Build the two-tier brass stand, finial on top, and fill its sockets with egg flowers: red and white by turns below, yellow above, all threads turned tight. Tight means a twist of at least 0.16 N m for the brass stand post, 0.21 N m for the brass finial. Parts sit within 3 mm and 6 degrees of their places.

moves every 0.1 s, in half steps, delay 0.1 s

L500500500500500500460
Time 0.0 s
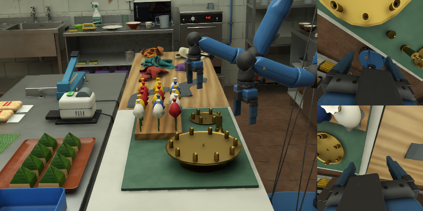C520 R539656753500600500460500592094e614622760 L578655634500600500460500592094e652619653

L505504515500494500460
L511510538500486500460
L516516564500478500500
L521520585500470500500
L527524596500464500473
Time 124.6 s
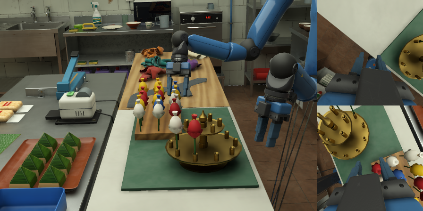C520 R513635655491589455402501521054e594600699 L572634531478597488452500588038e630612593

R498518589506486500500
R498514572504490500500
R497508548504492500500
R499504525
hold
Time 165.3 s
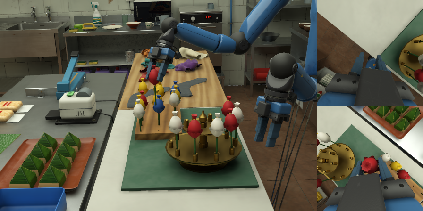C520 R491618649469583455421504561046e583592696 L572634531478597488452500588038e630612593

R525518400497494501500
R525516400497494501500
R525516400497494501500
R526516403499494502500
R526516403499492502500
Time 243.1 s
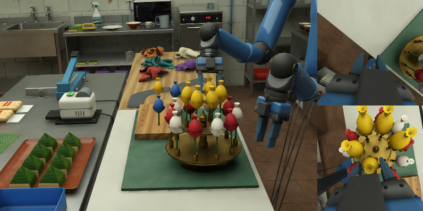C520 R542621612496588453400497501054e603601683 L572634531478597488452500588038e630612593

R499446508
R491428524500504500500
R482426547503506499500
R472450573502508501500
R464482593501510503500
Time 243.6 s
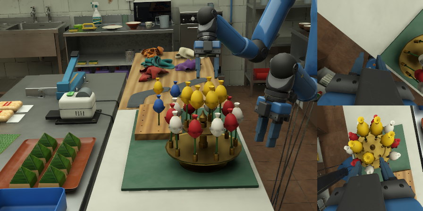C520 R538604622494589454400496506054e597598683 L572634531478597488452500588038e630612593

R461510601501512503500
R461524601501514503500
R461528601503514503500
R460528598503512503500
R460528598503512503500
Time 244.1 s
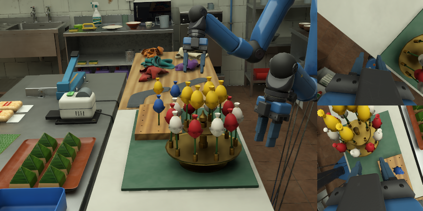C520 R528609647487589456402494517054e598601694 L572634531478597488452500588038e630612593

R459528600503514503500
R461528601504516501500
R461528601504518500500
R461526601504520500500
R461526601505520498500
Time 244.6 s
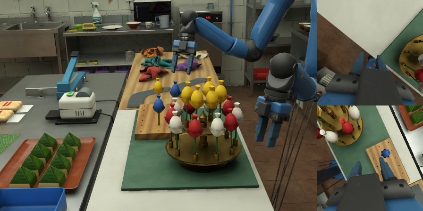C520 R517617674480590461405492531054e598603704 L572634531478597488452500588038e630612593

R461526601505520498500
R461526601507522498500
R461526601506524496500
R461526603507526494500
R461526603507528492500
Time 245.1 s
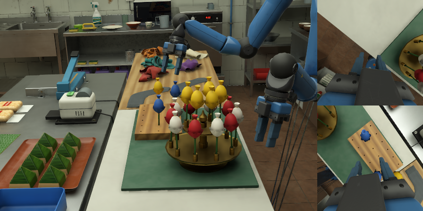C520 R506624703476592470413494549054e595601713 L572634531478597488452500588038e630612593

R461526601505528491500
R461526601505530491500
R462526599506532490500
R468526588504528489500
R474526574504524491500
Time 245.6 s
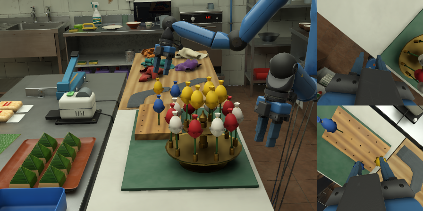C520 R495633732479596481431499573054e583592724 L572634531478597488452500588038e630612593

R483526545502516494500
R494524517
R499516502
hold
hold
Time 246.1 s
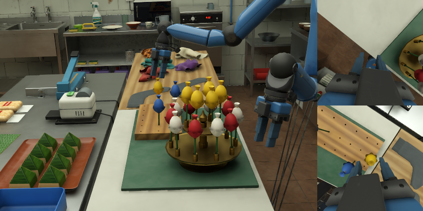C520 R492638739480597483436500577054e581589726 L572634531478597488452500588038e630612593

hold
R500522500
R500544500
R502558501
R502562501
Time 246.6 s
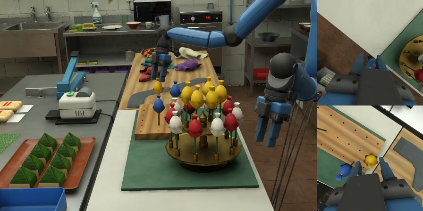C520 R492646739480597483436500577054e581589726 L572634531478597488452500588038e630612593

R500554500
R500540500500502500488
R500522500
R500508500
R500500500
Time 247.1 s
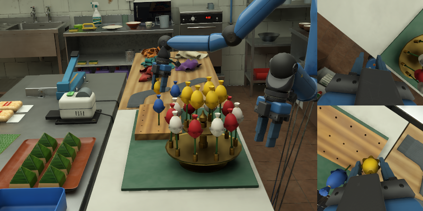C520 R492656739480597483437500578053e580589726 L572634531478597488452500588038e630612593

hold
hold
R500500500500500500494
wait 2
R502472501
R499442502
R500416496499500502500
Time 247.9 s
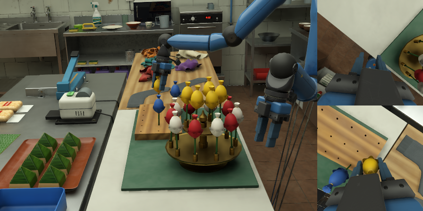C520 R492652739480597484437500578046e581589726 L572634531478597488452500588038e630612593

R500402483
R499406457
R496418432500498500500
R498438411
R497452400500500500500
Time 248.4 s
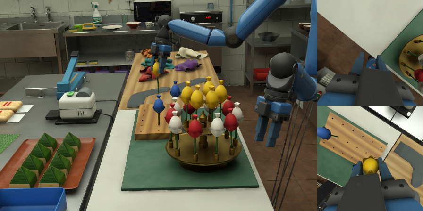C520 R492628728479596484437499578046e581590722 L572634531478597488452500588038e630612593

R499460397
R499460397
R499460397
R499462397499500502500
R503464396
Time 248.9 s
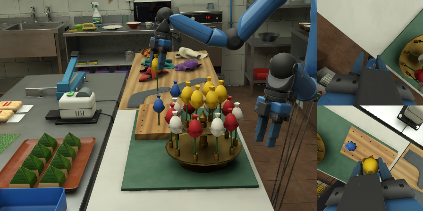C520 R492617699478596484437499578046e579590710 L572634531478597488452500588038e630612593

R508464396
R512466397
R516468397
R520470396499500502500
R527472397
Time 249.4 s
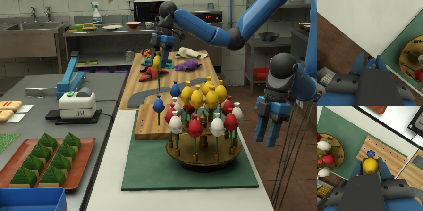C520 R495608671477596484437498578046e578588697 L572634531478597488452500588038e630612593

R534476400499500502500
R539478399
R542482401499500502500
R548484403
R554488405499498502500
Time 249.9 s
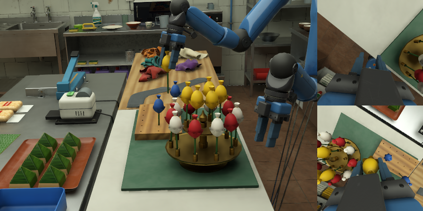C520 R505602643476596484437497578046e581586683 L572634531478597488452500588038e630612593

R557488406
R562492410499500502500
R563500415
R554522431503500499500
R542542447504500495500
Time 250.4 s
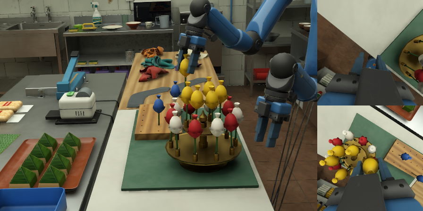C520 R521601618474595484437496578046e589587671 L572634531478597488452500588038e630612593

R523548473505500493500
R510542491504500495500
R502526501501500496500
R501510503
hold
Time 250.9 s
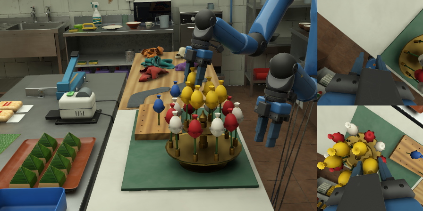C520 R525612613478597488437496578046e593588668 L572634531478597488452500588038e630612593

hold
hold
R500508500499500502500
R500518500
R500530500499500502500
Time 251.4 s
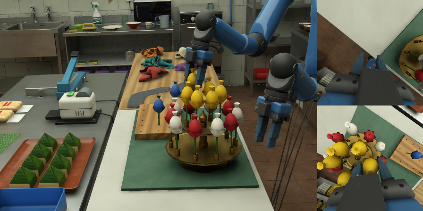C520 R526613613478597487437496578046e593589668 L572634531478597488452500588038e630612593

R500536500
R502532501
R502522501
R500512500
hold
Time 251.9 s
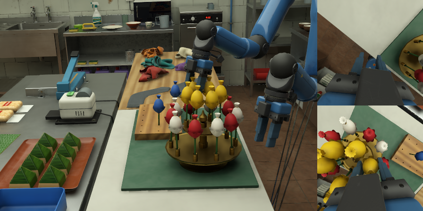C520 R526621613477597487437496578046e595591670 L572634531478597488452500588038e630612593

hold
R502500501500500500510
R502500501500500500508
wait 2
R500500500
hold
R500496500
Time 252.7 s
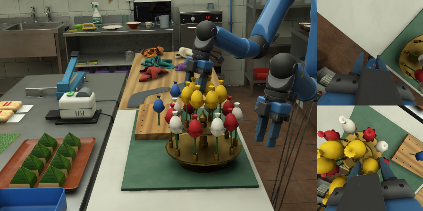C520 R526621613477597487437496578054e595591670 L572634531478597488452500588038e630612593

R500474500
R499448502499500502500
R503424510496502505500
R508412524492504510500
R513424550487508517500
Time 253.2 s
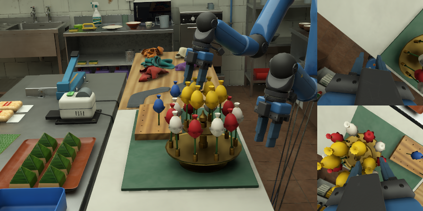C520 R526611614475596486438496578054e594590669 L572634531478597488452500588038e630612593

R518450576482512519500
R522486592485516516500
R523516597489518511500
R522546592497518501500
R519566584503518493500
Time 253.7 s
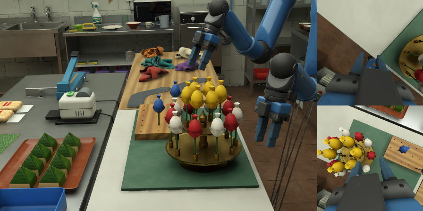C520 R531601633460589478448498585054e603601683 L572634531478597488452500588038e630612593

R517574579504518489500
R518572576504516489500
R518566569504516489500
R516556560504514491500
R511540543502510494500
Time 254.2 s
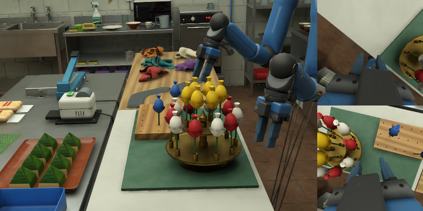C520 R536620655465593486462499593054e615608696 L572634531478597488452500588038e630612593

R507524526501506496500
R504510512
hold
hold
hold
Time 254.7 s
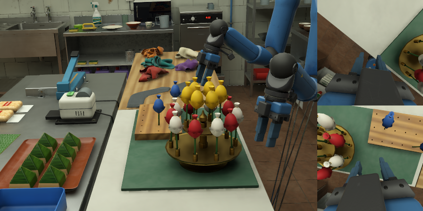C520 R537626662467594489467500594054e619610699 L572634531478597488452500588038e630612593

R500500500
hold
hold
hold
hold
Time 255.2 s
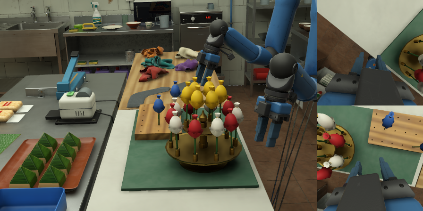C520 R537626661467594489467500594054e619610699 L572634531478597488452500588038e630612593

hold
hold
hold
hold
hold
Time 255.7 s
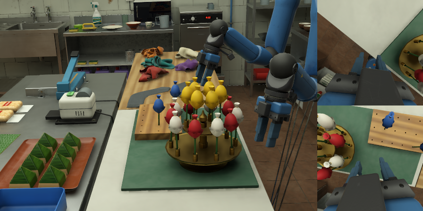C520 R537626661467594489467500594054e619610699 L572634531478597488452500588038e630612593

done
